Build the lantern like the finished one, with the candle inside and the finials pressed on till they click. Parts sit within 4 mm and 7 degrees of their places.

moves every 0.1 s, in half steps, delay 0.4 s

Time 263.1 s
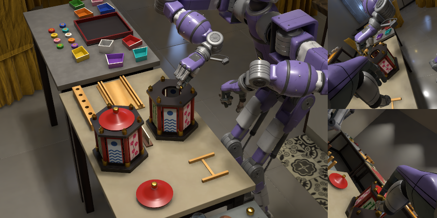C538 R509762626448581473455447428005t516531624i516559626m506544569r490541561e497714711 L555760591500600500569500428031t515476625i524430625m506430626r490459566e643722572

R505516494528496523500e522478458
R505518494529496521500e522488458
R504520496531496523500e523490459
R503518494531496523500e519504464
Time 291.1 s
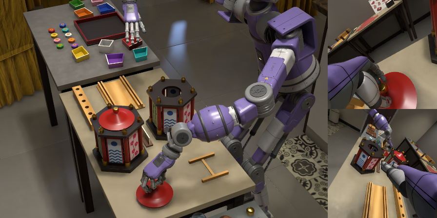C538 R461760723500600500507499400029t555604575i526643597m504653602r483644598e516717787 L485811545500600500583500556037t515479624i523427625m506427625r490460567e575742576

R564524415489506498500e496504496
R564526415489506498500e493500493
R565524413487506496500e488498489
R565526413487504496500
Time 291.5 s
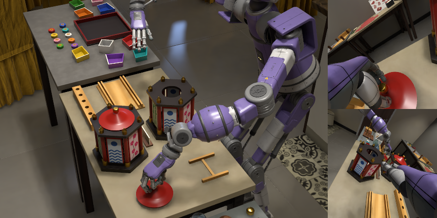C538 R472765707502600493503493400029t555604575i526643597m504653602r483644598e518719788 L485811545500600500583500556037t515479624i523427625m506427625r490460567e575742576

R563524412487504496500
R561524415487506496500
R564526415487506496500
R564526415489506498500
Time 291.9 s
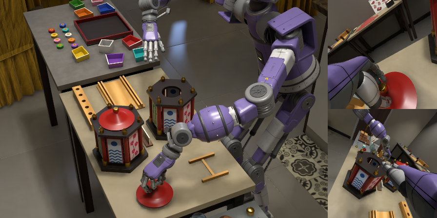C538 R484769691503599486499486401029t555604575i526643597m504653602r483644598e516719787 L485811545500600500583500556037t515479624i523427625m506427625r490460567e575742576

R562526413490506496500e457496440
R563524412488506495500
R564524415488504495500
R564526415487506496500
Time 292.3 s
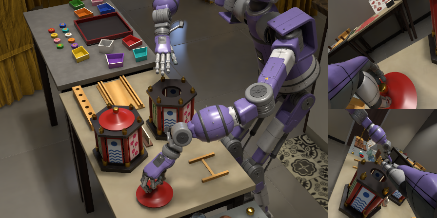C538 R499775670505597476494477403029t555604575i526643597m504653602r483644598e508720777 L485811545500600500583500556037t515479624i523427625m506427625r490460567e576742576

R561524415487506496500
R561524412487508496500
R558528415487508496500
R545542435490506496500
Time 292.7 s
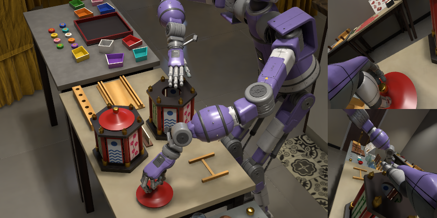C538 R512780653507595470491471405029t555604575i526643597m504653602r483644598e501723765 L485811545500600500583500556037t515479624i523427625m506427625r490460567e575742576

R530554457e512568457
R513554480497502500500e513548480
R504546493e512532495
R499538499
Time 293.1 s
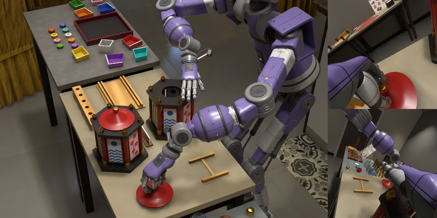C538 R526787634509592461485462409029t555604575i526643597m504653602r483644598e498747746 L485811545500600500583500556037t515479624i523427625m506427625r490460567e575742576

R499540501
R497540503
hold
hold
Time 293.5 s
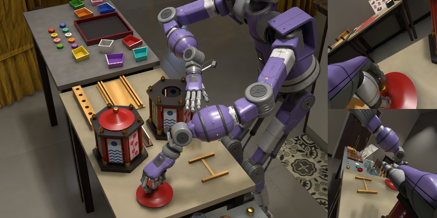C538 R528794631507591459485460409029t555604575i526643597m504653602r483644598e500753742 L485811545500600500583500556037t515479624i523427625m506427625r490460567e575742576

hold
hold
R499514501
R496490504
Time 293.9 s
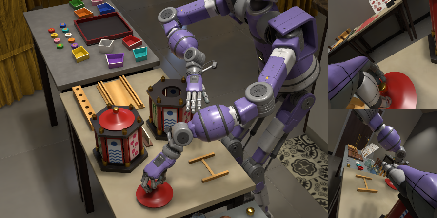C538 R528794631506592461486462409029t555604575i526643597m504653602r483644598e500753742 L485811545500600500583500556037t515479624i523427625m506427625r490460567e575742576

R485458516
R472432534
R456436560
R445460579e508426596
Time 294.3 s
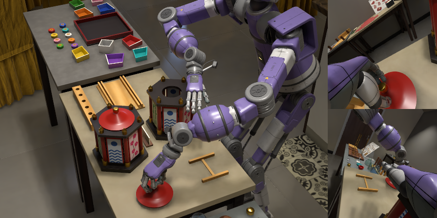C538 R528794631507592462485463408029t555604575i526643597m504653602r483644598e500752742 L485812545500600500583500556037t515479624i523427625m506427625r490460567e575742576

R437474588e519422601
R437478588
R439478585
R442478582
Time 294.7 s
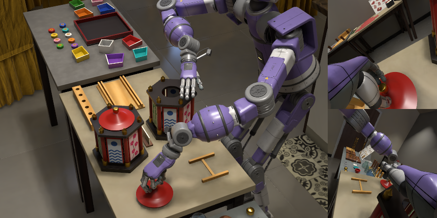C538 R519782643508591460484461409029t555604575i526643597m504653602r483644598e499740756 L485811545500600500583500556037t515479624i523427625m506427625r490460567e575742576

R452482565503498500500
R461486549
R469490537504500501500
R472490537
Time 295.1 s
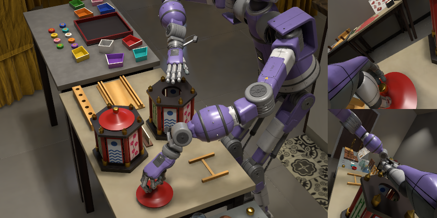C538 R506777661508591459484461409029t555604575i526643597m504653602r483644598e506723774 L485811545500600500583500556037t515479624i523427625m506427625r490460567e575742576

R471490544504498501500
R456486560506496503500
R444480576510494504500
R441476584514492505500
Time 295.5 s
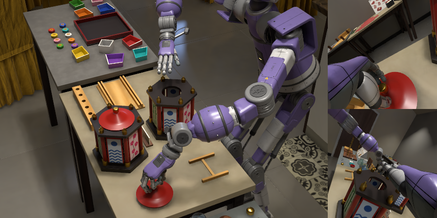C538 R499774670508592461484462409029t555604575i526643597m504653602r483644598e511716780 L485811545500600500583500556037t515479624i523427625m506427625r490460567e575742576

R436474585517492505500
R438476584520490507500
R436476585523488507500e503482506
R436476583523488507500
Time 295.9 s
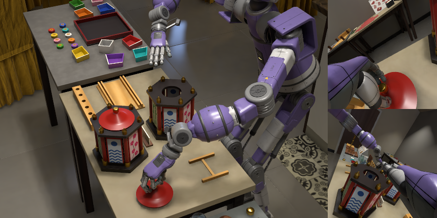C538 R490771683507594466488467407029t555604575i526643597m504653602r483644598e517721787 L485811545500600500583500556037t515479624i523427625m506427625r490460567e575742576

R436476583523490507500
R436476585524490506500
R440478578524488506500
R451482563520490505500
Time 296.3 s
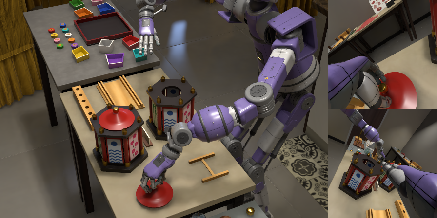C538 R477766701504598479497479402029t555604575i526643597m504653602r483644598e520720791 L485811545500600500583500556037t515479624i523427625m506427625r490460567e575742576

R465490541516494503500
R481496521
R493498507
hold
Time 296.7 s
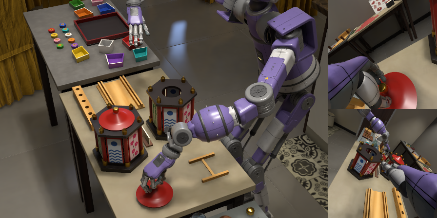C538 R464761719501600495506495400029t555604575i526643597m504653602r483644598e518717789 L485811545500600500583500556037t515479624i523427625m506427625r490460567e576742576

hold
Lt500497500i500503500m500503500
Lt500495500i500505500m500505500
Lt500495500
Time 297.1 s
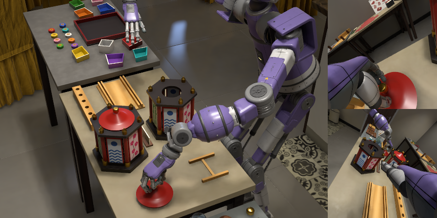C538 R461760724500600500507500400029t555604575i526643597m504653602r483644598e517716787 L485811545500600500583500556037t515479624i523427625m506427625r490460567e576742576

Lt500495500i500505500m500505500
Lt500496500i500505500m500505500
Lt500496500i500505500m500505500
Lt500496500i500505500m500505500
Lt500496500i500505500m500505500
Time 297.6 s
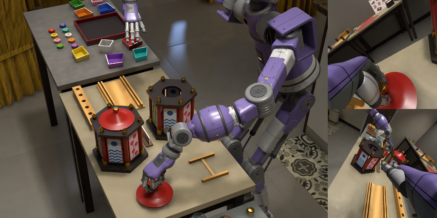C538 R461760724500600500507500400029t555604575i526643597m504653602r483644598e517716787 L485811545500600500583500556026t515474624i523433625m506432625r490460567e575742576

Lt500495500i501500500m500505500
Lt500497499i500501499m500501499r500500499
Lt500493498i499503499m500502499r500500498
Lt501489496i499506498m500504497r500500497
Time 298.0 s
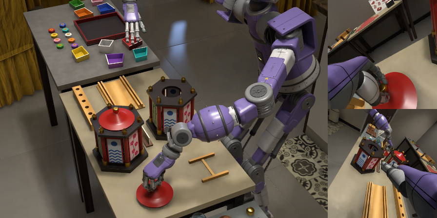C538 R461760724500600500507500400029t555604575i526643597m504653602r483644598e517716787 L485811545500600500583500556017t515470625i524438626m506438625r490460567e575742576

L500496500i499505499m500504498r500500497
L500476500i499505499m500505498r500500497
L500452508i499506499r500500497
L504430528t500490497i499507498r500500497
L508414548t500489497r500500497
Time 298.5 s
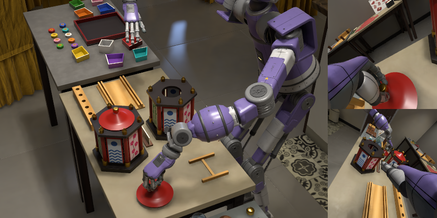C538 R461760724500600500507500400029t555604575i526643597m504653602r483644598e517716787 L485811545500600500583500556015t516469624i524438625m506439625r490460564e576742576

L510410560r500499497e526456480
L511412569r500499497e522458485
L511418572e517464491
L512418573e511466494
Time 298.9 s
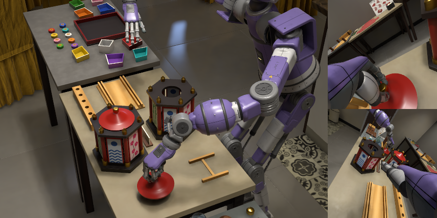C538 R461760723500600500507500400029t555604575i526643597m504653602r483644598e517716787 L486798550500600500583500556015t515468624i524439626m506439625r490460560e580737572

L512416576t501489497r500499499e503466497
L512420576e499468499
R500500500 L513426581
L514434588
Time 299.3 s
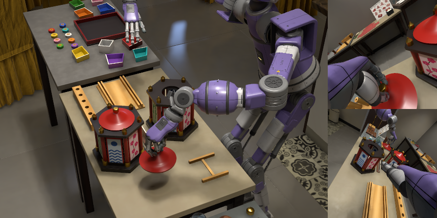C538 R460760723500600500507500400029t555604575i526643597m504653602r483644598e517716787 L488780565499600499583501556015t515468624i524439626m506439625r490459557e584728570

L516446595
L516458601
L515476605e463480517
L515486608
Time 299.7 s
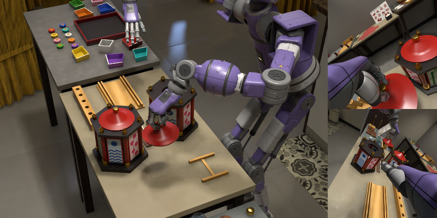C538 R461760723500600500507500400029t555604575i526643597m504653602r483644598e517716787 L491766579499600500583501556015t515468624i524439626m506439625r490458556e584724570

L518496608
L518498611
L518500608e445488534
L517502607
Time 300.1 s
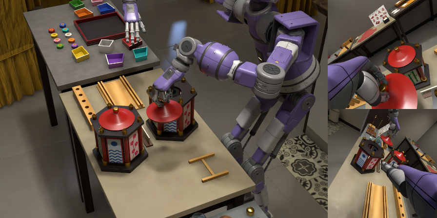C538 R460760723500600500507500400029t555604575i526643597m504653602r483644598e517716787 L495758604500600500583501556015t515468624i524439626m506439625r490458556e577719573

L517506610
L516516601
L512526570
L506530535
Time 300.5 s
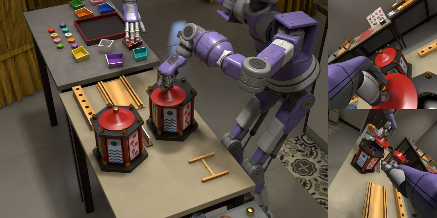C538 R460760723500600500507500400029t555604575i526643597m504653602r483644598e517716787 L498758627499600500583501556015t515468624i524439626m506439625r490458556e565717580

L502520513
hold
L500500500
hold
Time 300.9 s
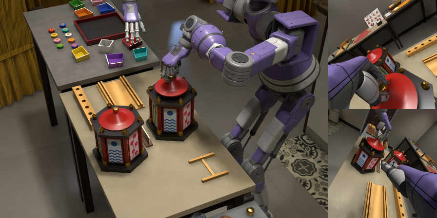C538 R460760724500600500507500400029t555604575i526643597m504653602r483644598e517716787 L501762642500600500583500556015t515468624i524439626m506439625r490458556e556718588

L500500500t502489497r500499499
L499506499
L497512500
L497520500
L499522501e499506501
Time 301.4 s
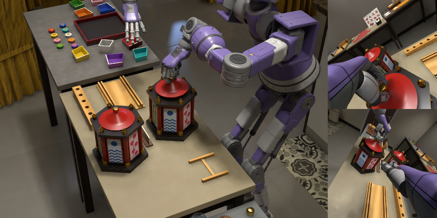C538 R460760724500600500507500400029t555604575i526643597m504653602r483644598e517716787 L501764643500600500583500556015t515468624i524439626m506439625r490458556e555720589

L500514500
hold
hold
hold
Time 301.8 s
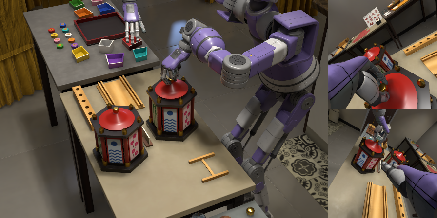C538 R460760724500600500507500400029t555604575i526643597m504653602r483644598e517716787 L501768643500600500583500556015t516469624i524439626m506439625r490457555e555722589

Lt501492498i499504499m500503499
Lt500498500i500501500m500501500
Lt500501500i500499500m500499500
Lt500501500i500499500m500498500
Lt500502500i500498500m500497500
L500502500t500502500i500497500m500497500
Lt500506500i500493500m500493501r500501502
Lt500507500i500491500m500491501r500501505
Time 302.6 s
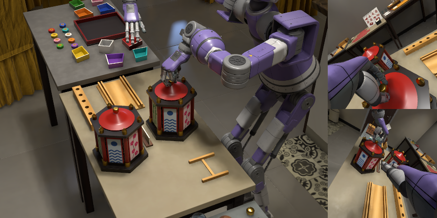C538 R461760724500600500507500400029t555604575i526643597m504653602r483644598e517716787 L501768643500600500583500556017t515471625i524438626m506439624r490457555e555722589

Lt500506500r500501505
Lm500496500r500501505
Lm500498500r500501505
Lr500501505
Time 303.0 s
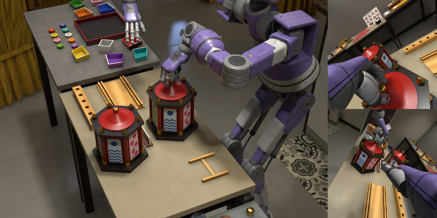C538 R461760723500600500507500400029t555604575i526643597m504653602r483644598e517716787 L501769643500600500583500556027t515475625i524433626m506433625r490458556e555722589

L500496500
L500478500
L503458494500502500500
L510450477500512500500
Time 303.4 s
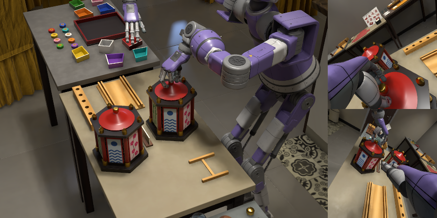C538 R461760723500600500507500400029t555604575i526643597m504653602r483644598e517716787 L501769643500600500583500556037t515479625i524427626m506427625r490459563e555722589

L516454458500524500500
L524472444500532500500
L527492438500536500500e587502436
L526502435500538500500e595510440
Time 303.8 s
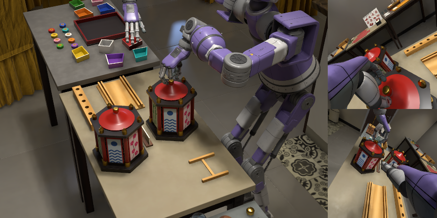C538 R460760724500600500507500400029t555604575i526643597m504653602r483644598e517716787 L501762641500600500585500553037t515479625i524427626m506427625r490459566e557718587

Re499494501 L525502436500536500500e594512450
L527502438500536500500e597510458
L527502438500536500500
L526502435500536500500
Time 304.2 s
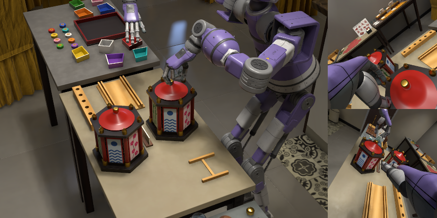C538 R461760723500600500507500400029t555604575i526643597m504653602r483644598e517716787 L507758628500600500595500530037t515479625i524427626m506427625r490459566e574719574

L525504436501536499500
L525502436500538500500
L527502438500538500500
L526502435500538500500
